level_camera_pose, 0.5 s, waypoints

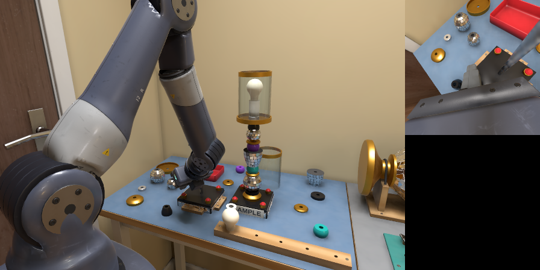R -77 387 724, -37 71 60, 85 0 53, 0. Base. Camera 458, -1 29 96, 100 4 0
R481597431463571560585500553000 B500500500

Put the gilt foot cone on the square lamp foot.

R459594432467570564589499546040
